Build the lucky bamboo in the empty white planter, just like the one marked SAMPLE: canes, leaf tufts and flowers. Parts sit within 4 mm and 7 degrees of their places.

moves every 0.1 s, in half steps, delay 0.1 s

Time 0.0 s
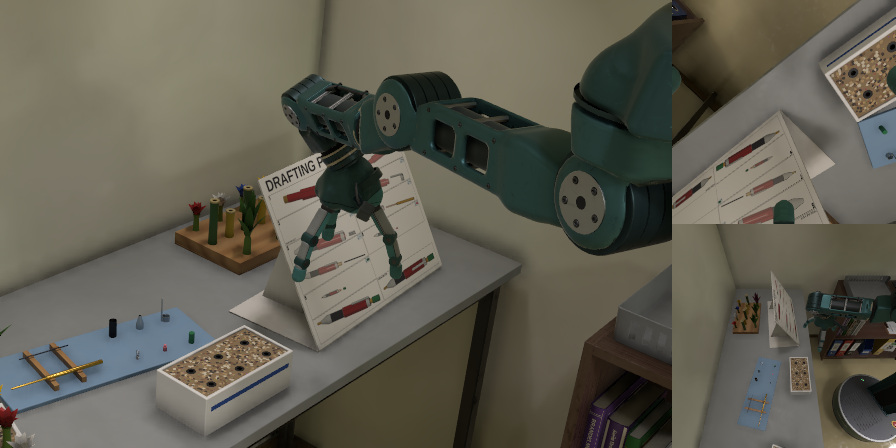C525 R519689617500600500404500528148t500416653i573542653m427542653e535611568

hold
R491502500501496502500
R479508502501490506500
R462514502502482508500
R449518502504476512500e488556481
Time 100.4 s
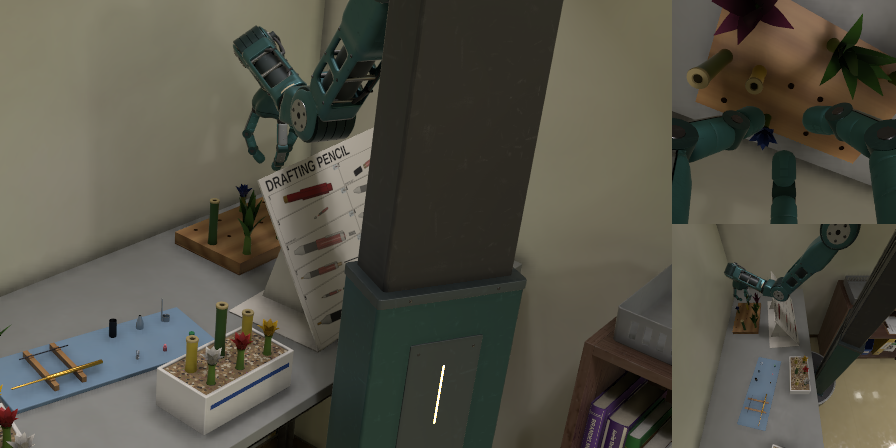C525 R488705748500600500432500426032t500475652i521512653m479512652e509654677

R544520570502530499500
R532518549500522500500
R522514529500514500500
R511510512
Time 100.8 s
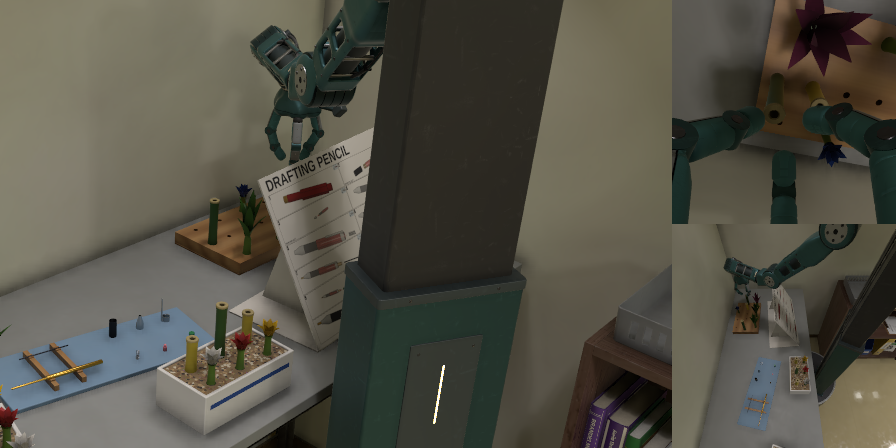C525 R498710763500600500417500444032t500475652i521512653m479512652e508645692

hold
hold
hold
R500516500
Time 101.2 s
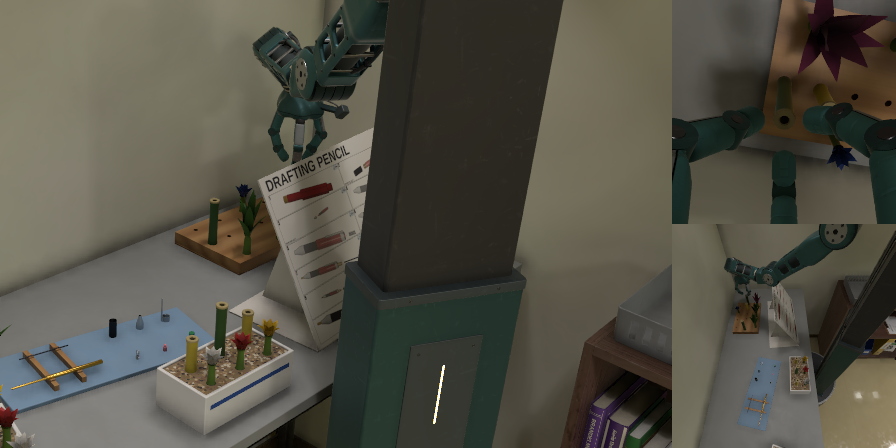C525 R499711764500600500416500445032t500475652i521512653m479512652e508643694

R498532501t500502500i497499500m502499500
R498542501i498499499m502499499
R497542499t500505498i494496497m506496497
R499532498t500503500i498499500m503498500
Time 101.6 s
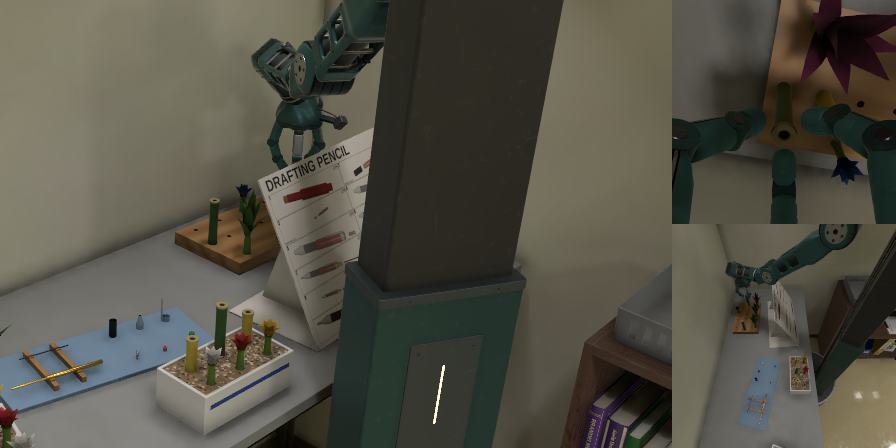C525 R499717764500600500417500445028t500477652i519511652m481511652e508641695

R499520498t500502499i497498499m502499499
R500510500t500499502i501501502m498501502
Rt500500501i499500500m501500500
Rt500504498i496498498m505497498
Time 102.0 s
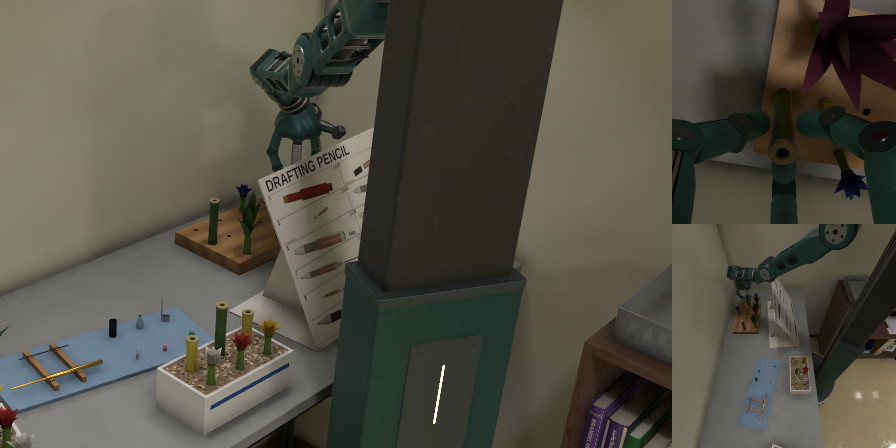C525 R499721764500600500417500445023t500479652i517510652m483510652e507638698

Rt500504500i498499501m503498501
Rt500504500i498499501m502499501
Ri499499501m501499501
Rt500504500i496498500m504498500
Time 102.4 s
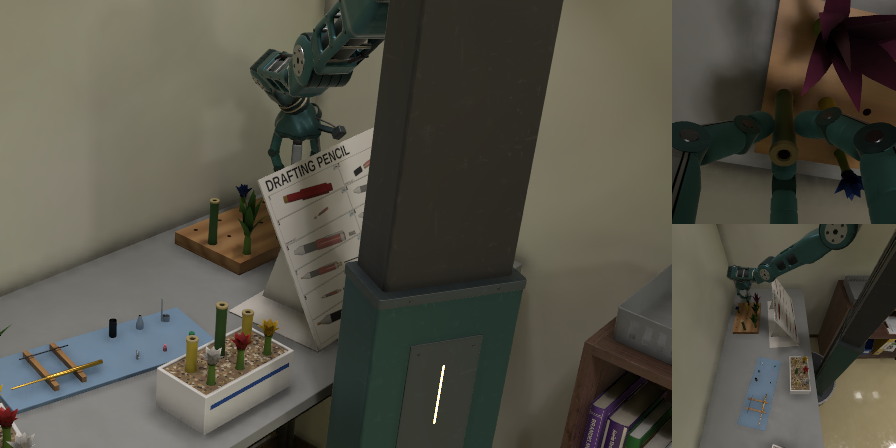C525 R499721764500600500417500445016t500484652i515508652m486508652e507638698

Rt500502500i496498500
Rt500501499i498499499m501499499
Rt500504497i494497496m505497496
Rt500508496i490494494m509495494
Ri490494494m510494494
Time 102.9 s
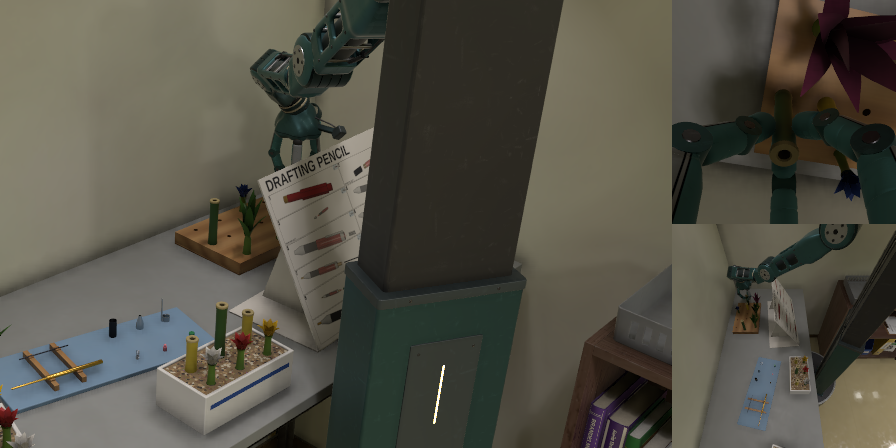C525 R499721764500600500417500445014t500485652i513508652m487507652e507638697

hold
hold
R500492500
R500482500m509495496
R500472500
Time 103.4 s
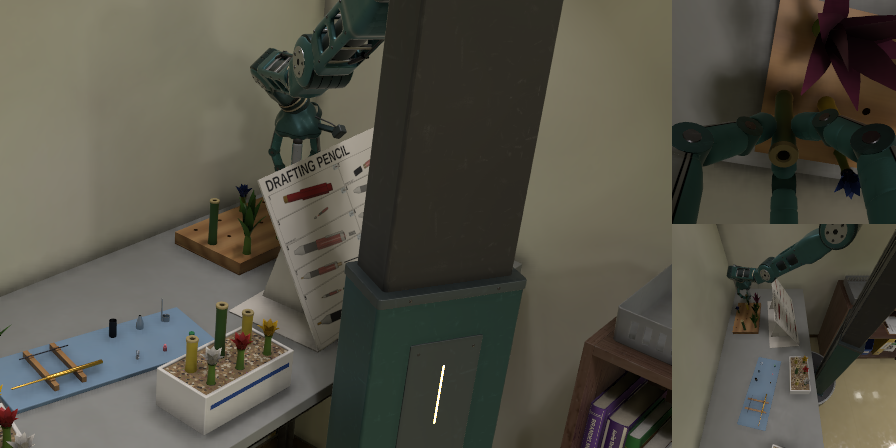C525 R499720764500600500416500445013t500485652i513507652m487507651e507639697

R497464499
R492450493505496502500
R480436483513490502500
R463430463515482503500
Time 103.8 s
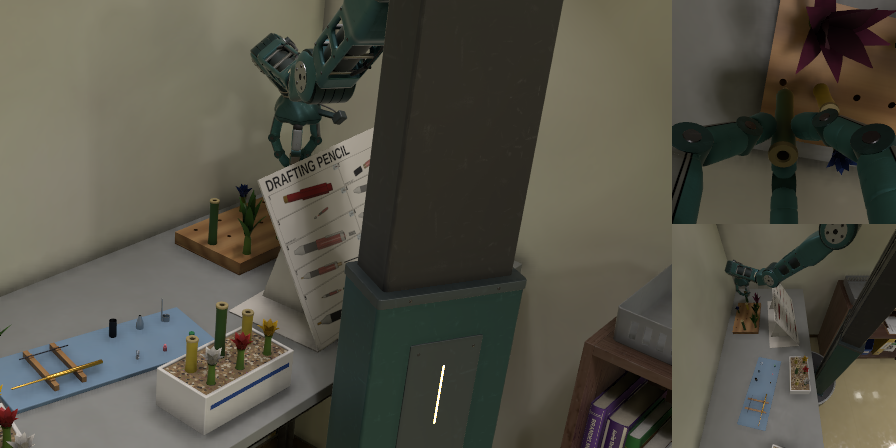C525 R497711763499600503418501443013t500485652i513507652m488507652e508644693

R445430447515476503500
R436438434514470504500
R433448429511466503500
R435458424508464503500
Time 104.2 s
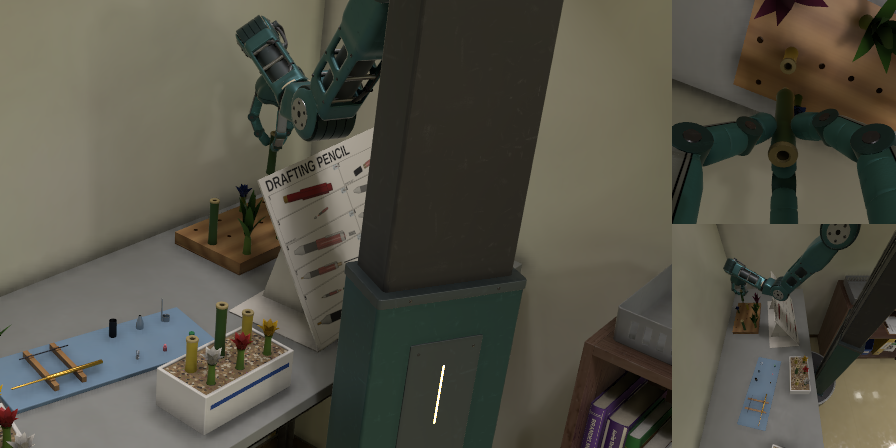C525 R488699754496599513427506432013t500485652i513507652m488507652e509654678

R437466418507462501500
R441474414504462500500
R448480410503462501500
R452486405502462499500
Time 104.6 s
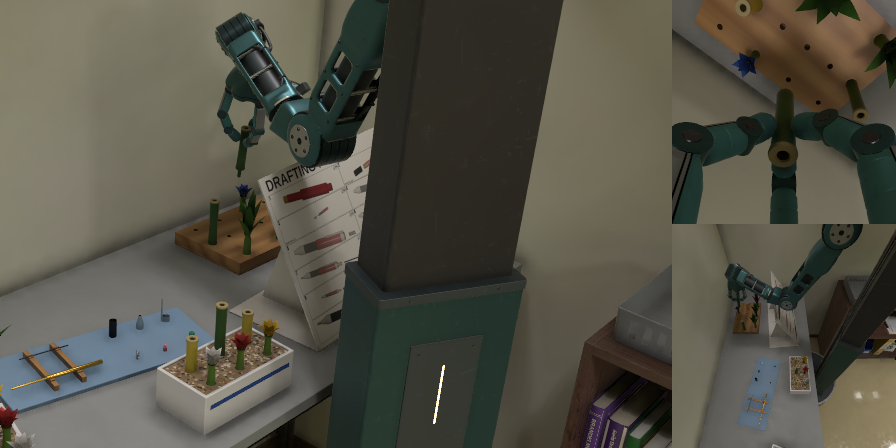C525 R473691735491598517451510414013t500485652i513507652m488507652e509660665

R459492404502462499500
R464498401499464498500
R469502399498464496500
R475504396498462496500
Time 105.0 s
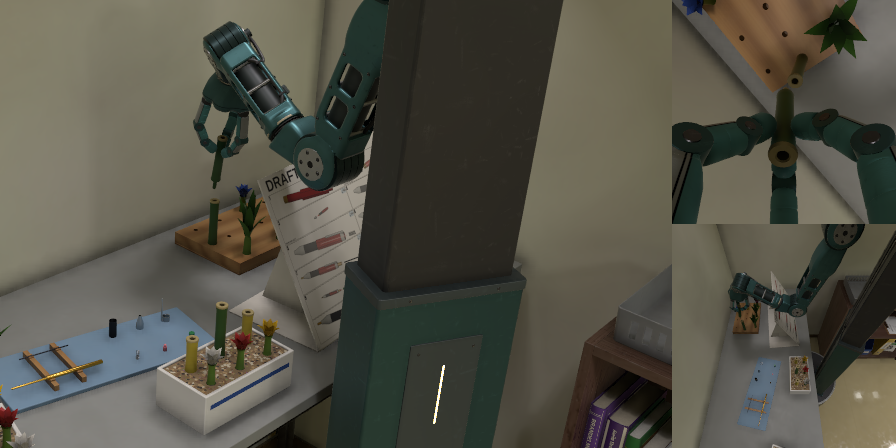C525 R464689715488598515476512404013t500485652i513507652m488507652e512664654

R481506395498462496500
R487508394495462496500
R492508394495464496500
R496508394495464496500
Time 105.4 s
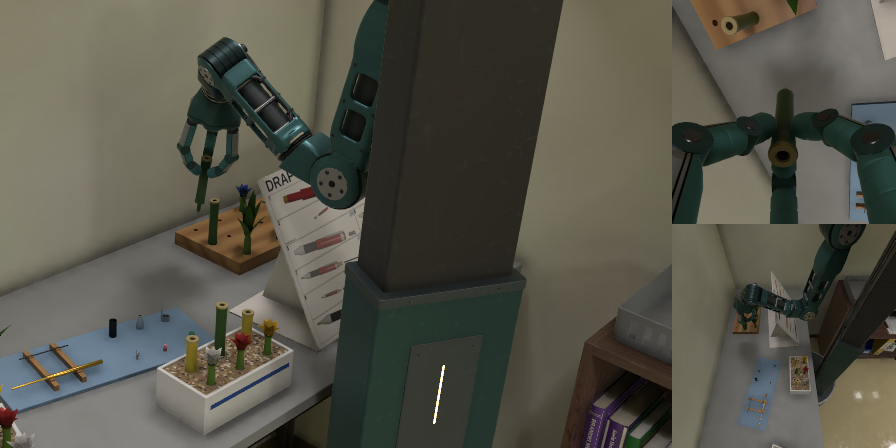C525 R460691692488599510503511401013t500485652i513507652m488507652e519667644

R498508393495464494500
R502506393495464494500
R504506392496464493500i491494495m509494495
R507504393497462495500
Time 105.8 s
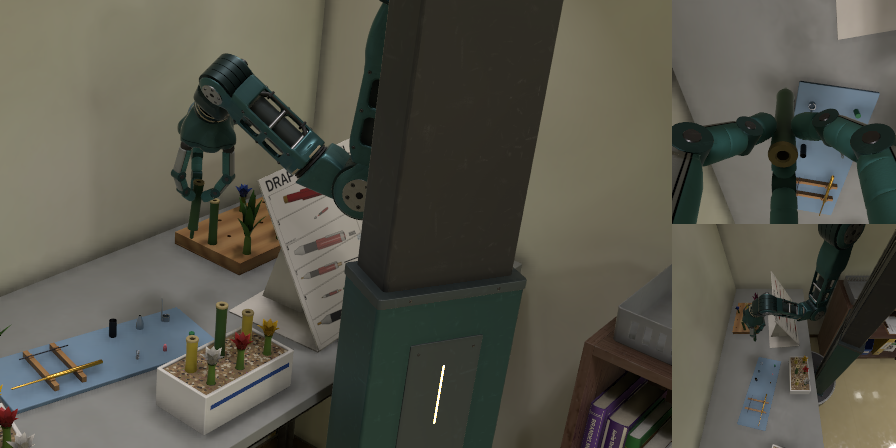C525 R460692669490599505529508405013t500485652i513507652m488507652e527668639

R508504392496462493500
R511502392496464493500
R511498392496464493500
R511496392497464495500i491494495m509494495
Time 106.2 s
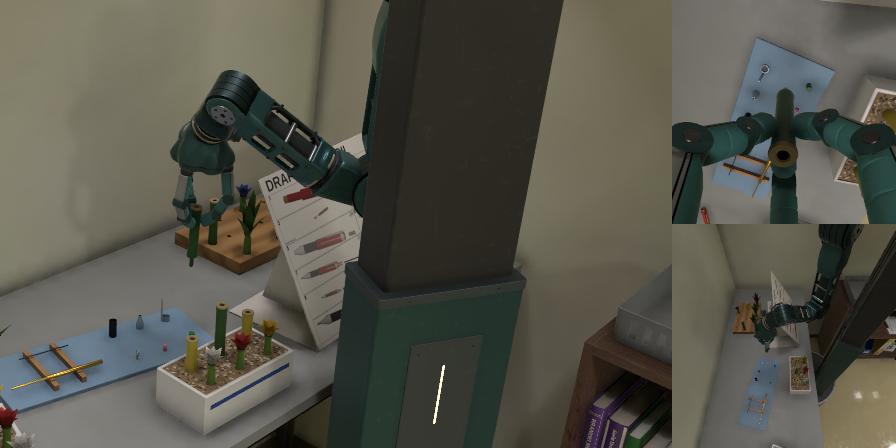C525 R462692646494600502554505416013t500485652i513507652m488507652e532668638

R511494392497464495500i491494495m509494495
R513492391497464495500i491494495m508494495
R512488394497462495500i491494495m508493495
R512486394498462496500i491494495m508493495
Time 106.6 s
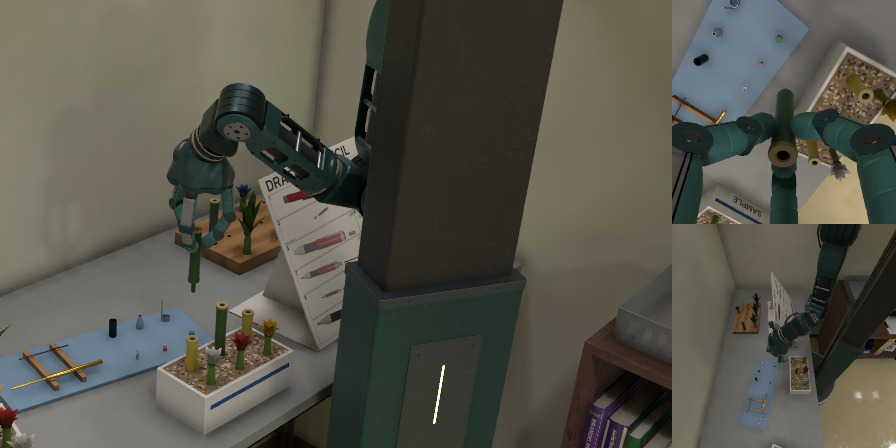C525 R464691627497600501572503431013t500485652i513507652m488507652e530668637

R511484397498464496500i492494495m508493495
R511484404498466496500i492494495m508493495
R509486418499470498500i492494495m508493495
R505490441499478498500i492493495m508493495
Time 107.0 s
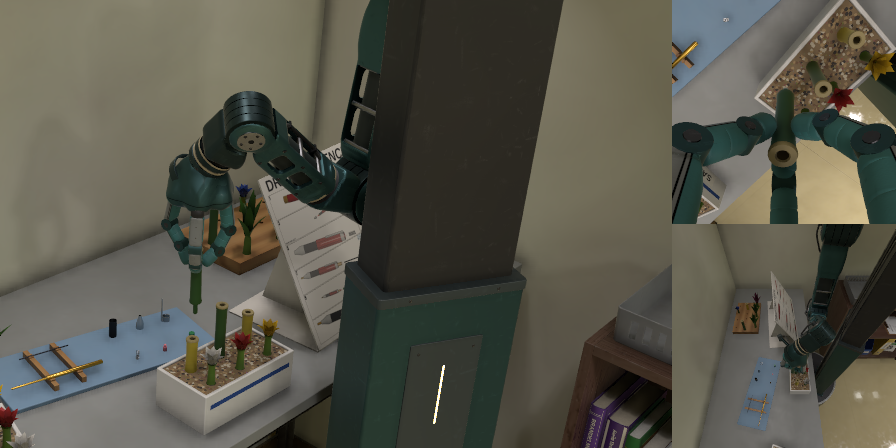C525 R467688603500600500589501455013t500485652i513507652m488507652e525667632

R503496462499486498500i492493495m508493495
R501498481i492493495m508493495
Ri492493495m508493495
Ri492493495m508493495
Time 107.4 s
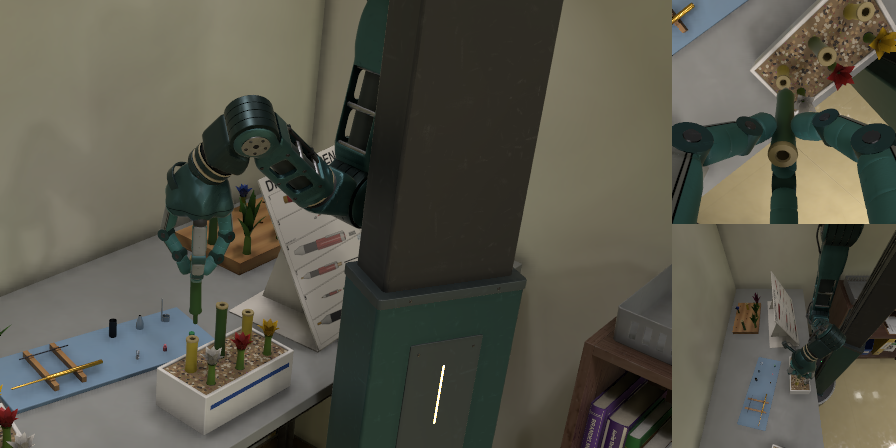C525 R468687596500600500593500463013t500485652i513507652m488507652e522667628

Ri492493495m508493495
R500502500i492493495m508493495
R498510501i492493495m508493495
R496520502i492493495m508493495
R496524502i492493495m508493495
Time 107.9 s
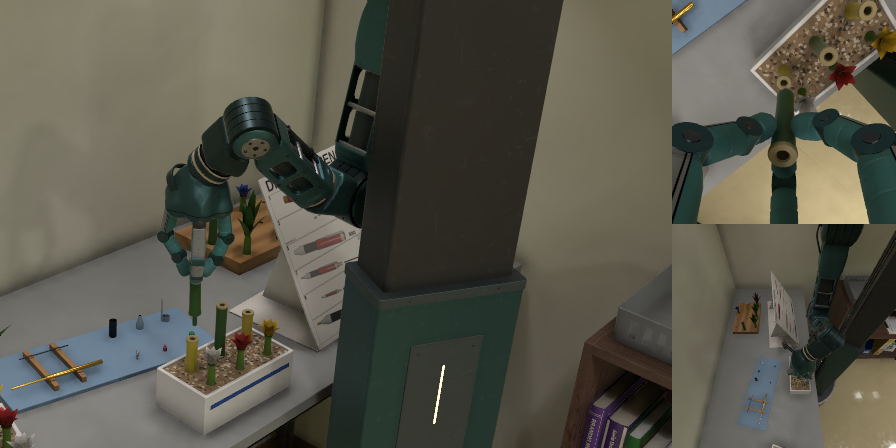C525 R467688596500600500593500463013t500485652i513507652m488507652e522667629

R497522499i492493495m508493495
R500518500i492493495m508493495
R500514500i492493495m508493495
R500512500i492493495m508493495
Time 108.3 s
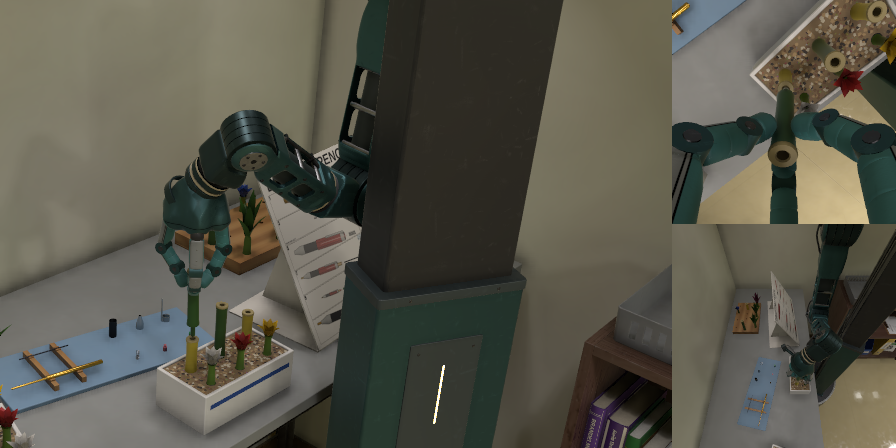C525 R467693596500600500593500463013t500485652i513507652m488507652e524667630

R500510500i492493495m508493495
R500506500i492493495m508493495
Rt500508496i492493495m508493495
Ri492493495m508493495
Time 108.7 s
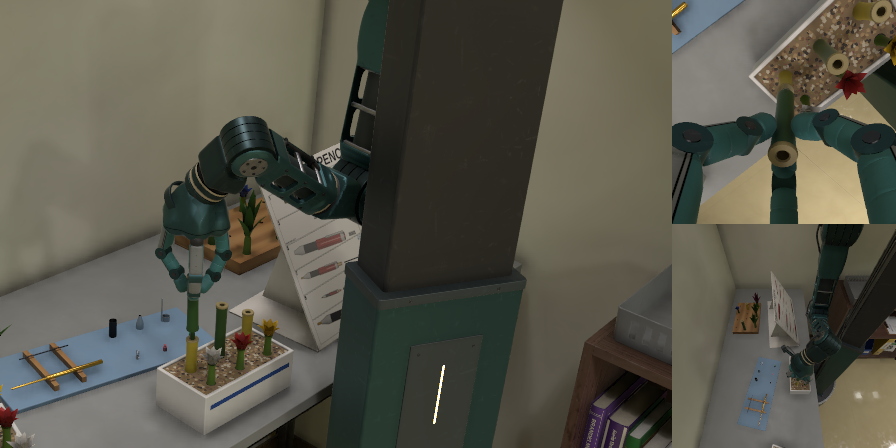C525 R467694596500600500593500463013t500485652i513507652m488507652e524667631

Ri492493495m508493495
Ri492493495m508493495
R500500500i492493496m508493495
R500506500i492493496m508493495
R500512500i492493495m508493495
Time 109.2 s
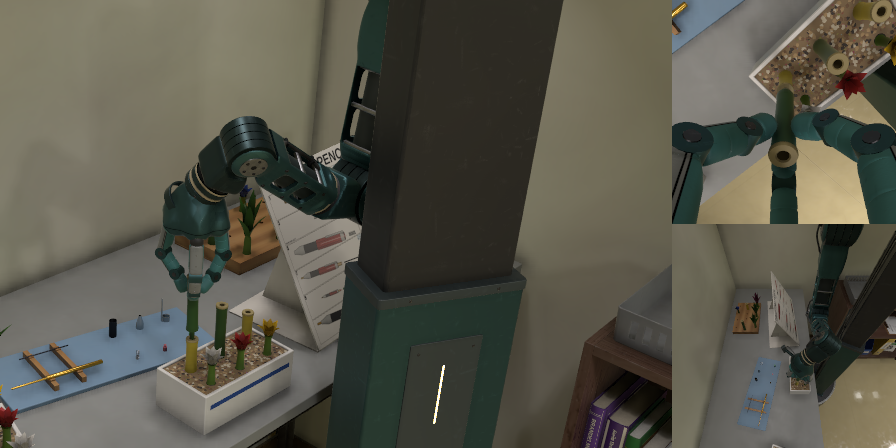C525 R467694596500600500593500463012t500485651i513507652m488507652e524667631

R500514500i492493495m508493495
R500514500i492493495m508493495
R500512500i492493495m508493495
R501508502t500505498i494495497m506495497
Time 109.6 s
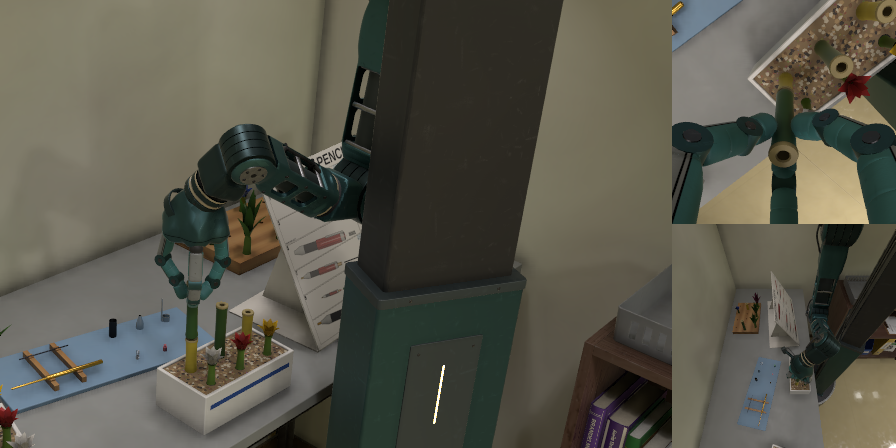C525 R467698596500600500593500463012t500485651i513507652m488507652e525667632

Rt500502499i498498499m502498499
R500500500t500499500i501500500m499500500
Rt500499500i501501500m499501500
Rt500498500i501501500m499501500
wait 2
Ri501500500m499501500
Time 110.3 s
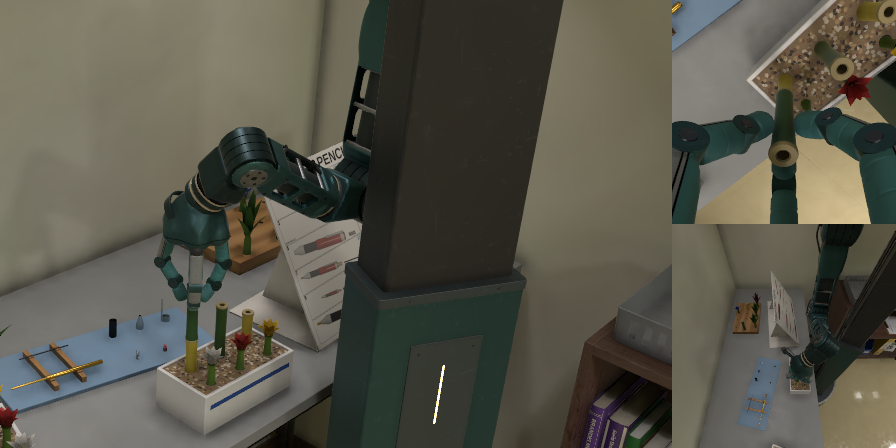C525 R467698596500600500593500463017t500482652i515509652m486508652e526667632

Ri501501500m498501500
Rt500499500
Ri501501500
hold
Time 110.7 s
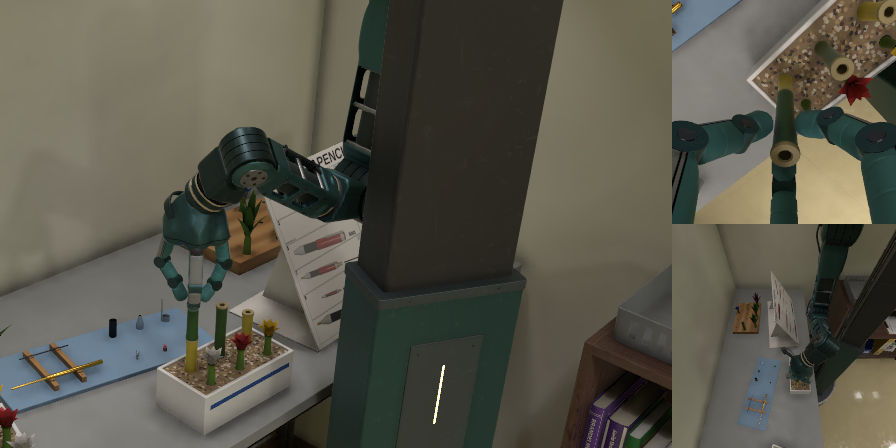C525 R467698596500600500593500463020t500482652i516509652m484509652e526667632

R500498500t500496500i504502500m496502500
R500492500t500494500i505503500m495503500
R500482500
R500472500
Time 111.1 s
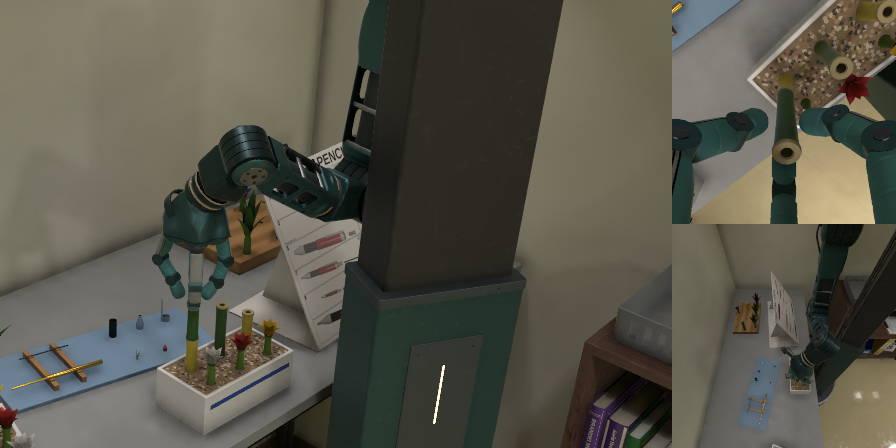C525 R467697596500600500593500463028t500477652i520511652m481511652e526667632

R500466504
R498470517500504500500
R496478536502512499500
R493488565501522497500
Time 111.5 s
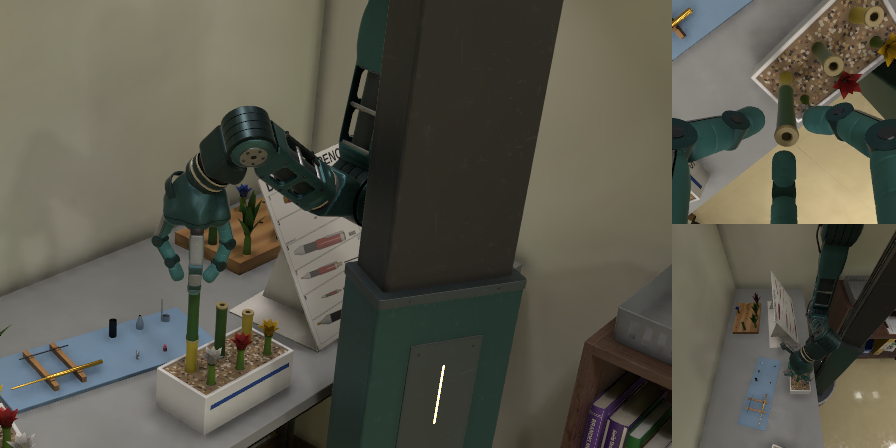C525 R467691598500600500592500462032t500476652i521512652m479512652e524667631

R490494589501530497500
R488498606501534497500
R486502611502534499500
R485504614502536499500
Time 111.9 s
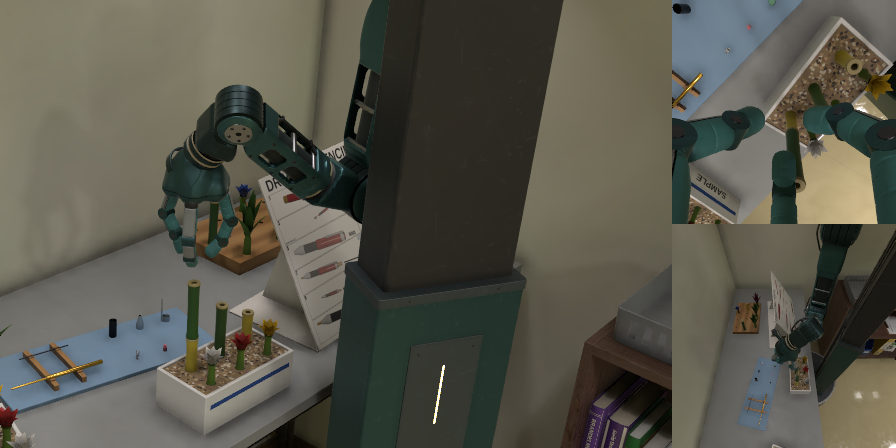C525 R465690618502600500581498442032t500475652i521512652m479512652e526667634

R485506614503536496500
R485506614503536496500
R485508614502536499500
R486508616502536499500
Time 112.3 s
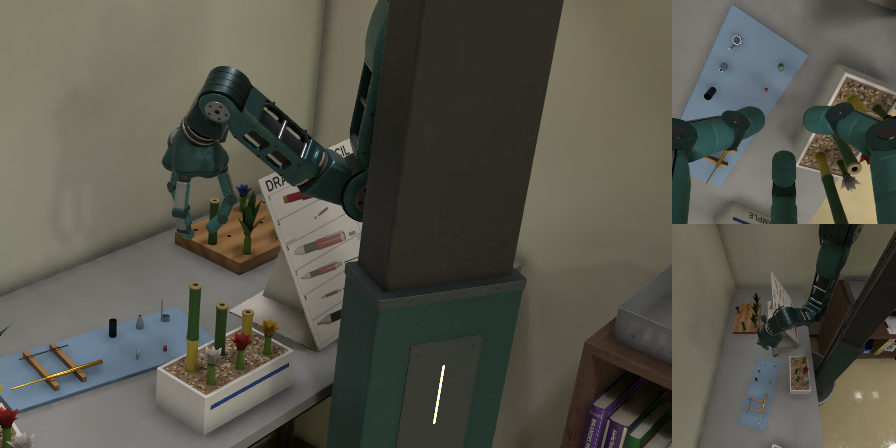C525 R462691641504600499564497423032t500475652i521512652m479512652e527668637

R489510617501534497500
R491510616502534499500
R493512615502536499500
R497512615502536499500
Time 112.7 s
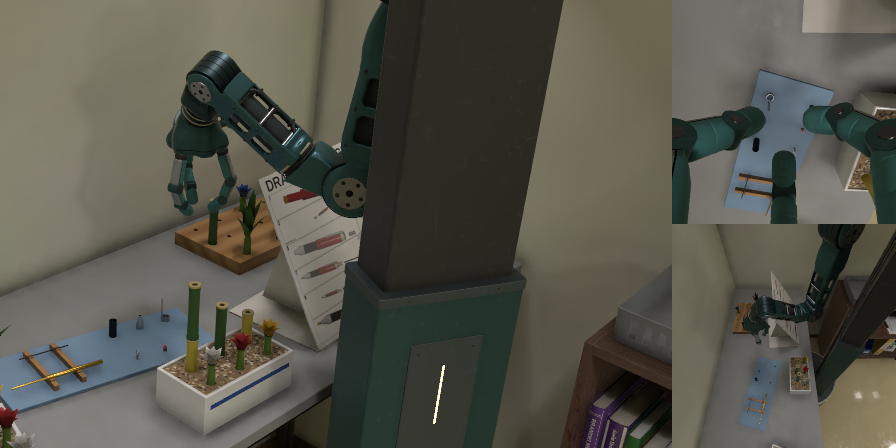C525 R461693666505600497542495409032t500475652i521512652m479512652e522667639

R501514614502534499500
R504514615502534499500
R508516613502534499500
R515518614502536499500
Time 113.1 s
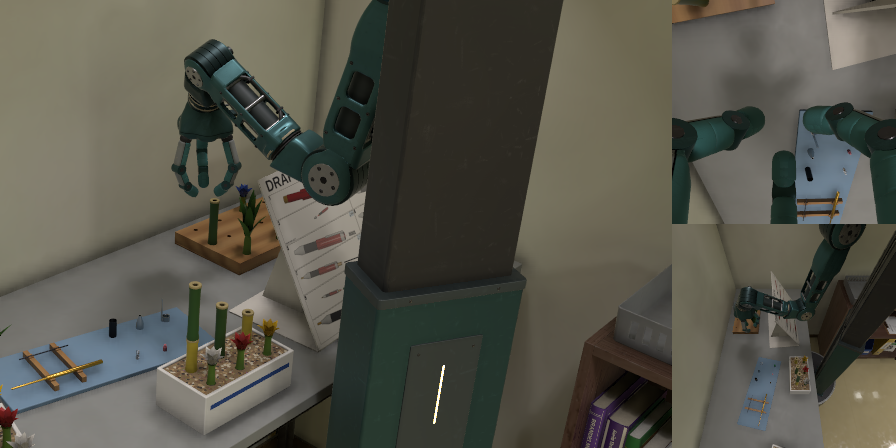C525 R462696689505600495518494402032t500475652i521512652m479512652e515666645

R521520613502534499500
R526520610503534501500
R530520609504534500500
R536524607504534500500
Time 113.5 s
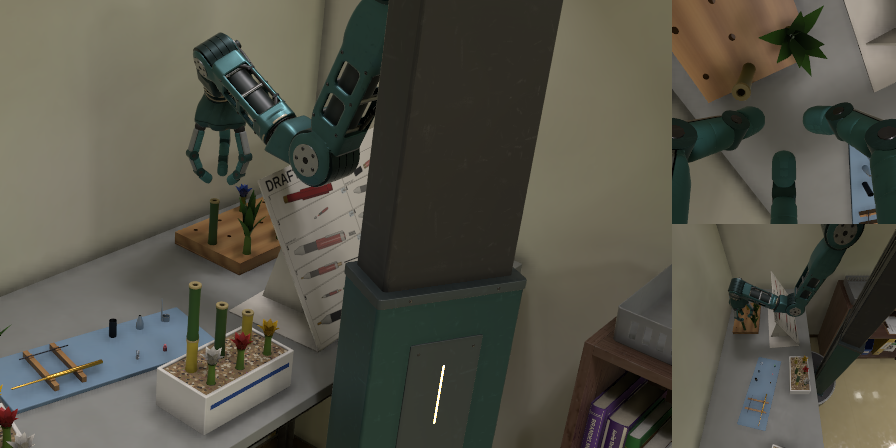C525 R467700712504600494493494400032t500475652i521512652m479512652e510663655

R542526605504532500500
R548528599505532502500
R550530596505530502500
R556536593505530502500
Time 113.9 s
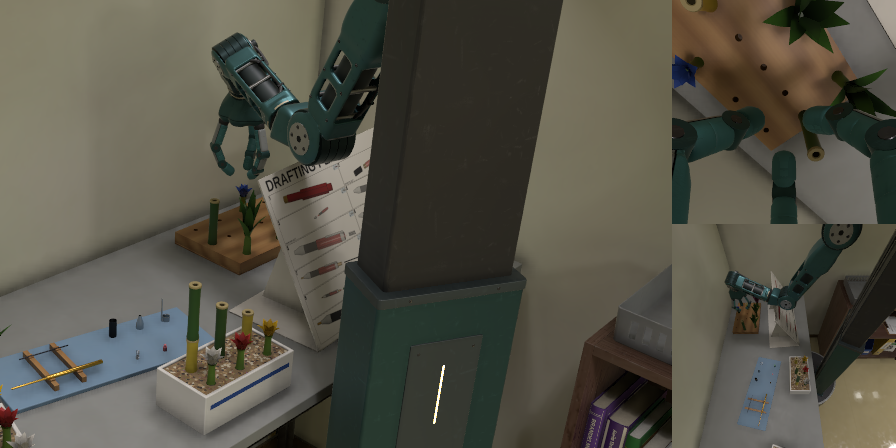C525 R476706734502600496470496405032t500475652i521512652m479512652e508660666

R560538588505528502500
R555542575505526502500
R547544559505520502500
R531540538505512502500
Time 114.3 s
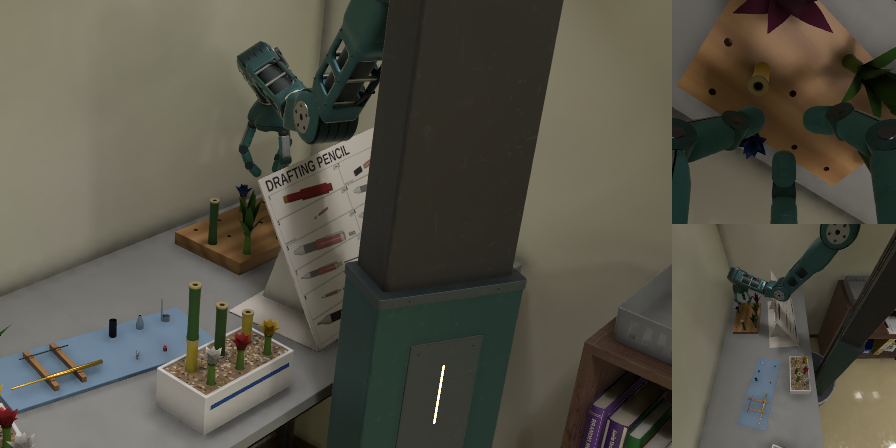C525 R488714751500600498451498413032t500475652i521512652m479512652e510655677

R517530520504506500500
R505516506
hold
hold
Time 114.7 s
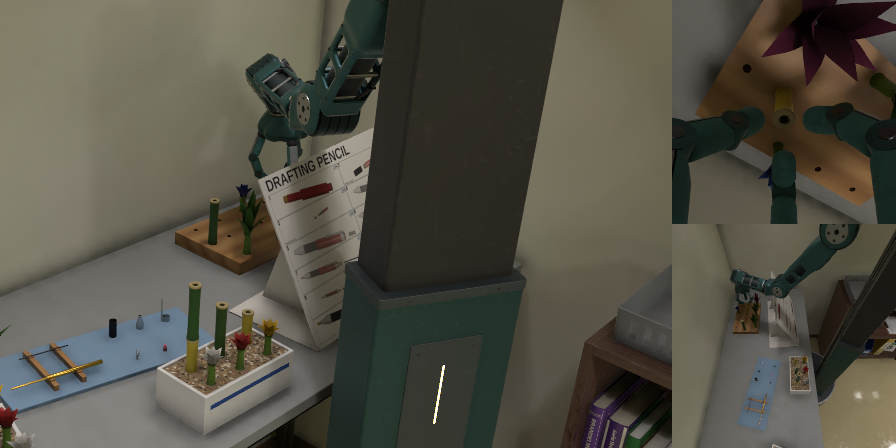C525 R492719755500600500448500415032t500475652i521512652m479512652e510653681

R500514500
R500530500t500501500i498499500m502499500
R500538500t500504500i496498500m503498500
R500536500
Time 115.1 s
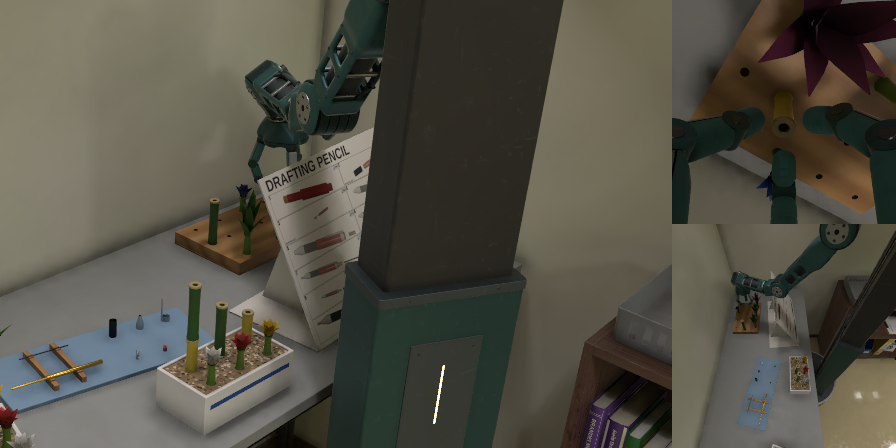C525 R492723755500600500448500415030t500476652i520512652m480512652e510653681

R500530500m503499500
R500520500t500502500i496498499m504498499
R500510500i499500500m501499500
Ri497498499m502499499
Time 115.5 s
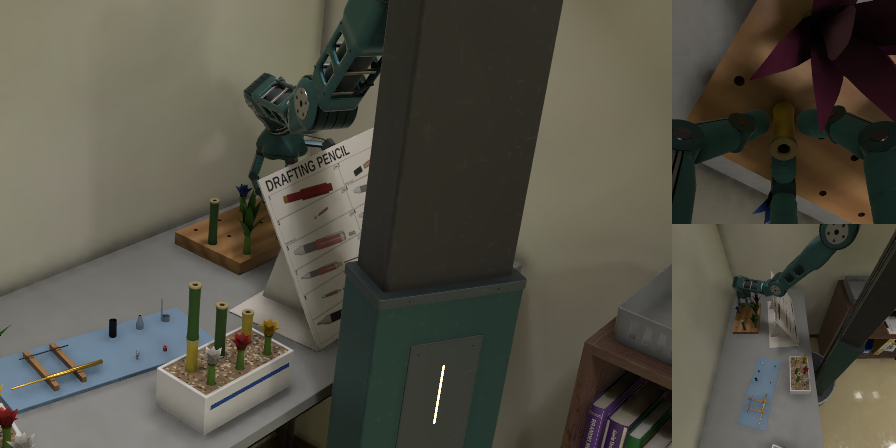C525 R492729755500600500448500415022t500480652i516509652m484510652e509651683

Rt500505498i493496497m506497497
Rt500501501i499499501m501499501
Rt500503501i498499501m501499502
Rt500499501i501500501m499501501
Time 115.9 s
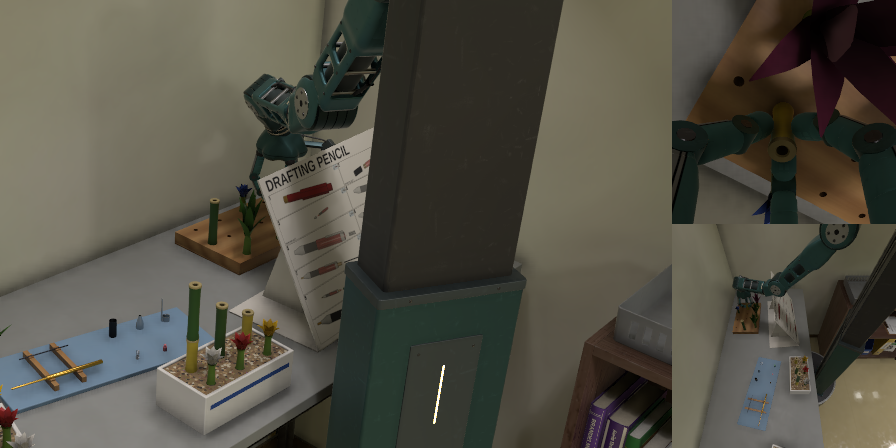C525 R492729755500600500448500415017t500482652i514508652m486508651e509651683

Rt500505498i494496497m506497497
Rt500508496i489494494m510494494
Rm510494495
hold
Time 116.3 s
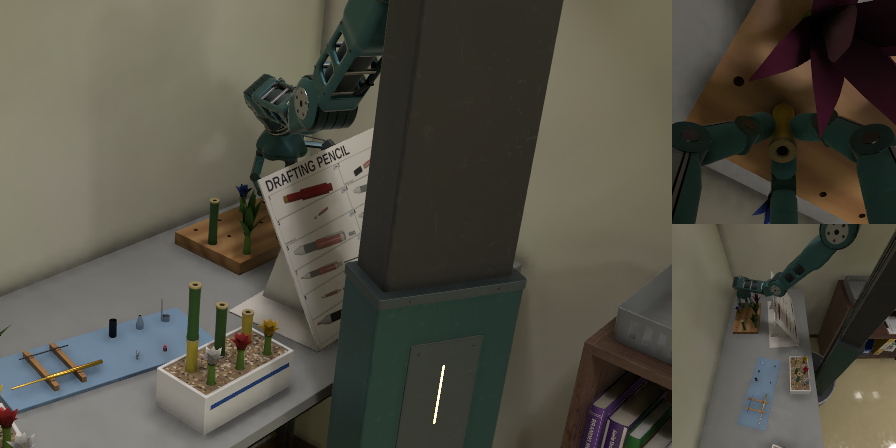C525 R492729755500600500448500415013t500484652i512507651m487508651e509651683

Rt500507497
hold
hold
R500492500
R500482500
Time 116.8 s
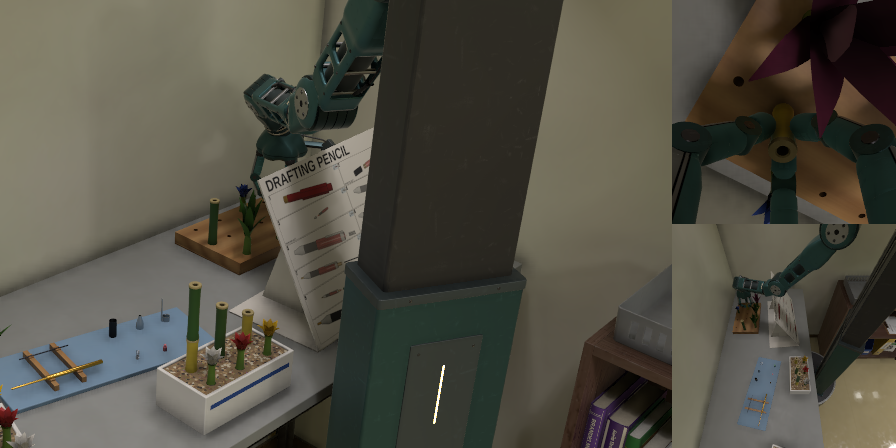C525 R492729755500600500448500415012t500484651i512507651m487507651e509651683

R500472500
R499466498
R492464489500496500500
R481464476497490499500
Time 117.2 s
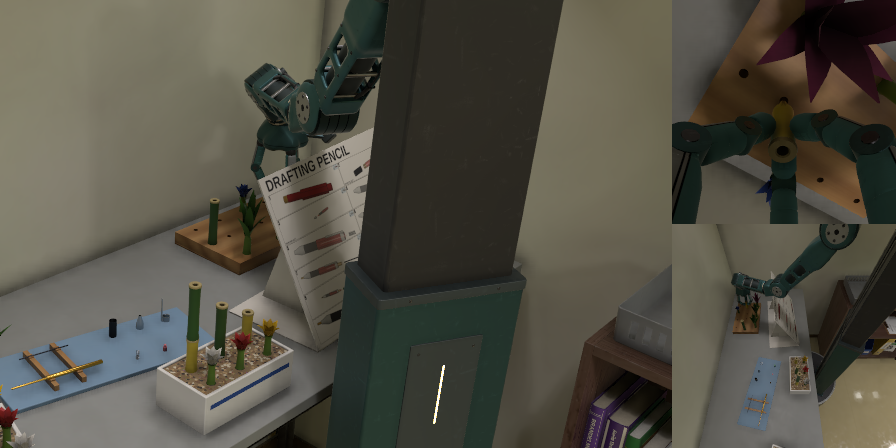C525 R491723755500600500448500415012t500484651i512507651m487507651e510653681

R467458459497482499500
R457450444497474499500
R450448431500468500500
R449446425500466500500
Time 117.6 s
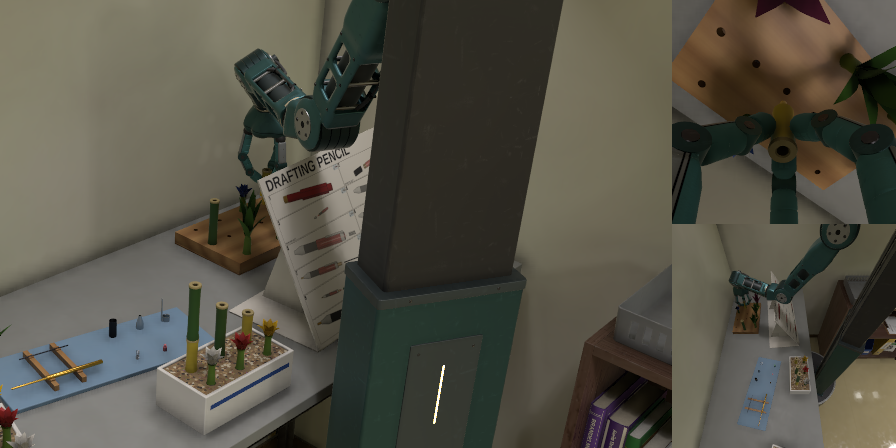C525 R485715747501600499459499409012t500484651i512507651m487507651e510657674

R451448420498466501500
R452452417497466499500
R454456413497464499500
R457460410498464501500
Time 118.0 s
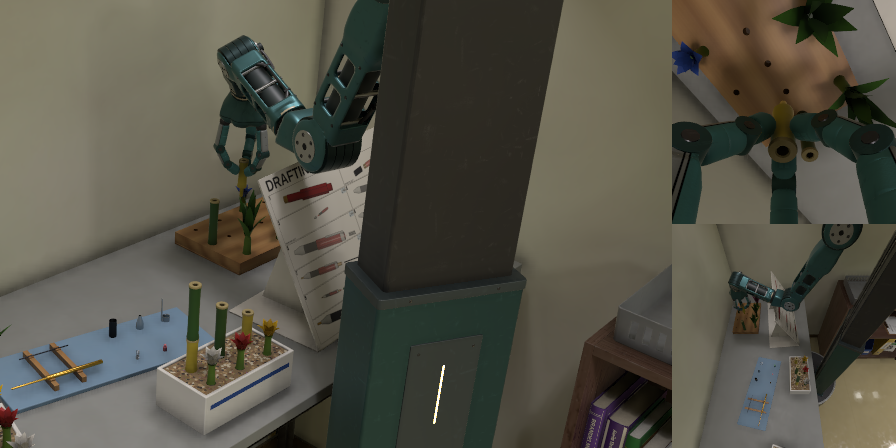C525 R474703728501600500485500401012t500484651i512507651m487507651e511661663

R462464407499464503500
R465466403500466500500
R470470400500466500500
R474474399498466501500
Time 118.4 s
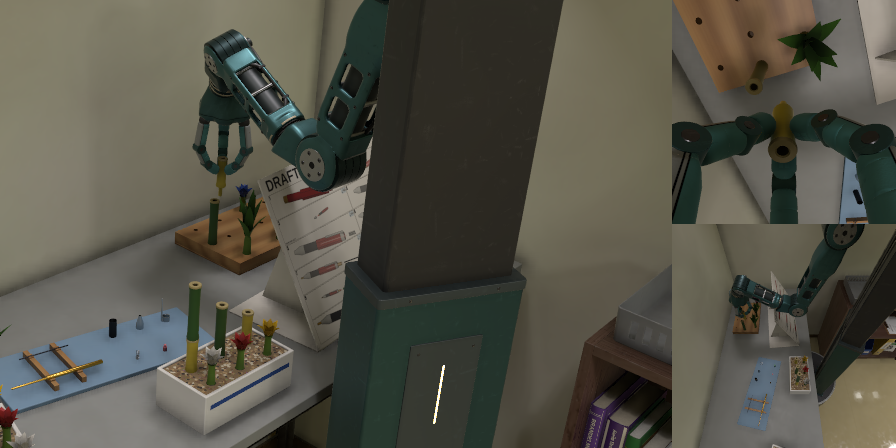C525 R466696711501600500508500400012t500484651i512507651m487507651e513664653

R478478398498466501500
R482480397498466501500
R484480396498468501500
R484478396498468501500
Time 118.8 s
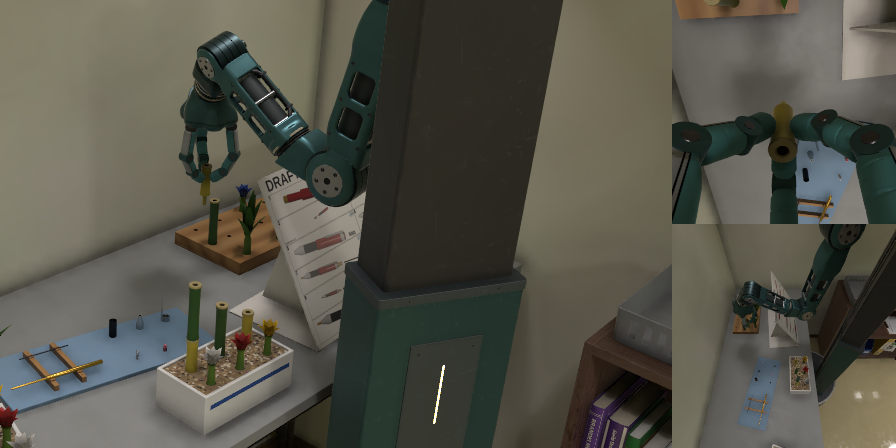C525 R461690687500600501535500407012t500484651i512507651m487507651e517666645

R484474397498468501500
R484472400498468501500
R482472410497472499500
R484474422497476499500
